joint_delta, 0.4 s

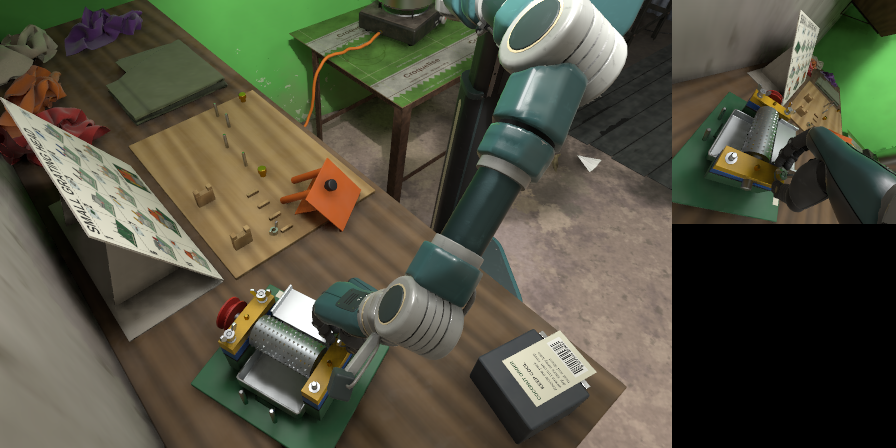R joints 105 -2 141 65 7 68 -66, 527 -419 920, -5 3 -100, -74 -67 2, 19, tips 14 29 124, 23 60 124, 6 65 125, -10 41 57, -22 41 52. Torso joints 717. Base. Camera 837 -440 1556, -64 4 -77, 8 100 -2

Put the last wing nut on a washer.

R505499499502499502498503t501499500i500505501m500500501r500499506l500499505 B500500500
